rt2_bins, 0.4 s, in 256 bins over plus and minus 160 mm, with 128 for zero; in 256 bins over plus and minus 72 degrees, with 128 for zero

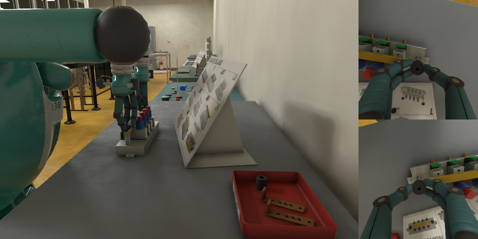R 336 -63 90, 1 1 -100, 43 90 1, 19, tips 0 -18 145, 12 18 146, -12 18 146. L 408 163 91, 1 -1 -100, 18 98 -1, 20, tips 0 19 145, 12 -18 146, -12 -17 146. Base. Camera 321 -855 317, 21 94 -27, 98 -22 -2

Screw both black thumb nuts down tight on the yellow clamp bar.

0 127 129 128 128 129 43 246 128 128 128 128 128 128 128 128 128 129 127 128 129 128 42 244 128 128 128 128 128 128 128 128 128 128 128 128
